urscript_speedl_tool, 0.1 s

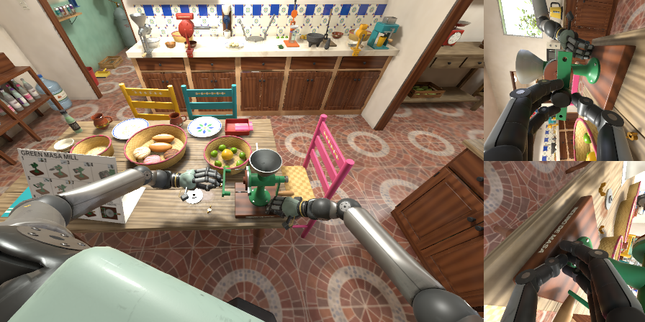R 128 737 399, -66 66 37, -58 -75 32, 0, tips 0 -3 141, 23 2 146, 0 9 148, -23 2 146. L -102 623 460, 100 10 3, -10 100 0, 28, tips 0 19 143, 23 -10 144, 0 -27 148, -23 -12 144. Base. Camera 782, 0 73 68, 100 0 0

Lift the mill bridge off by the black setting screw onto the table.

speedl(in_tool([0.000, 0.000, 0.000, 0.00, 0.00, 0.00]), a=5) # right
rq_move(255) # right
set_thumb([0.000, 0.000, 0.000]) # right
set_index([0.000, 0.000, 0.000]) # right
set_middle([0.000, 0.000, 0.000]) # right
set_ring([0.000, 0.000, 0.000]) # right
speedl(in_tool([0.006, 0.056, -0.006, -1.08, 0.00, 0.03]), a=5) # left
rq_move(229) # left
set_thumb([0.000, 0.000, 0.000]) # left
set_index([0.000, 0.000, 0.000]) # left
set_middle([0.000, 0.000, 0.000]) # left
set_ring([0.000, 0.000, 0.000]) # left
set_base([0.000, 0.000, 0.00])
